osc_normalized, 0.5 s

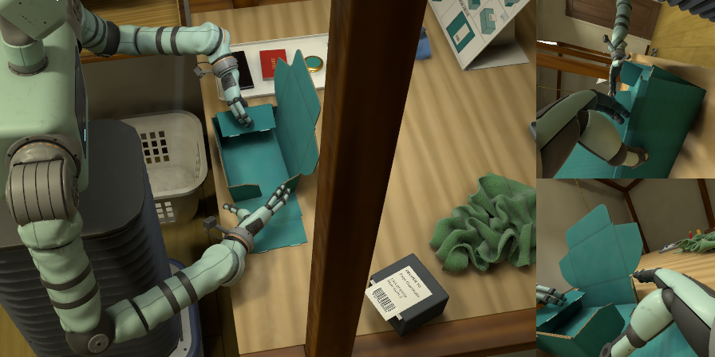R 409 -68 862, -1 96 -29, 98 7 18, 81, tips 12 -26 95, 20 109 93, 3 117 96. L 432 173 866, 47 -29 -83, 11 96 -27, 49, tips 13 -9 104, 18 -70 105, 4 -70 105. Base. Camera 309 -953 2082, 9 60 -79, 99 -17 -1

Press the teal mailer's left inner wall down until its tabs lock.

[-0.051, 0.277, -0.078, -0.013, 0.001, 0.001, -1.00, 0.000, 0.000, 0.000, 0.000, 0.000, 0.000, 0.000, 0.000, 0.000, 0.000, 0.002, 0.000, 0.000, 0.000, 0.000, -0.20, 0.000, 0.000, 0.000, -0.002, 0.006, 0.000, 0.000, 0.000, 0.000, 0.000, 0.000, 0.000]
